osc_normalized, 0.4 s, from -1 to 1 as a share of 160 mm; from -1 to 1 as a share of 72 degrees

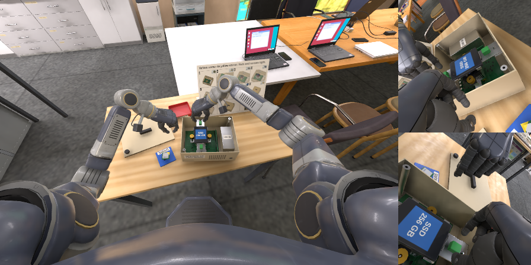R 529 -19 126, 0 -1 -100, 1 100 -1, 18, tips 15 24 125, 15 70 126, 7 43 74, -10 40 66, -21 39 60. L 455 122 141, 0 0 -100, -15 99 0, 5, tips 16 -32 123, 17 -60 124, 7 -43 72, -10 -40 64, -21 -39 58. Base. Head -2 57. Camera 104 -1 672, 54 -2 -84, -3 -100 0

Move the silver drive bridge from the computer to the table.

[0.000, 0.000, -0.084, 0.000, 0.000, 0.000, 0.63, 0.000, 0.000, 0.000, 0.000, 0.000, 0.000, 0.000, 0.000, 0.000, 0.000, 0.000, 0.000, 0.000, 0.000, 0.000, -0.258, -0.551, 0.050, 0.002, -0.002, -0.081, 0.63, -0.006, 0.044, 0.010, -0.007, -0.046, 0.010, -0.003, 0.000, 0.018, 0.002, 0.000, 0.015, -0.001, 0.003, 0.012, 0.000, 0.000, 0.000, 0.000, 0.000]
